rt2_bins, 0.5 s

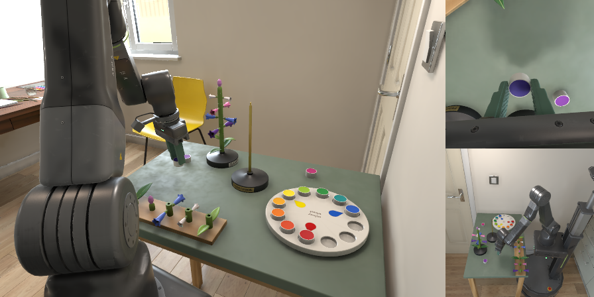R 472 200 876, 13 -3 -99, 31 95 1, 31. Base. Camera -90 -311 1258, 77 48 -43, 51 -86 -3

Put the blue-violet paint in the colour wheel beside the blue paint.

0 120 33 128 128 128 118 190 128 128 128
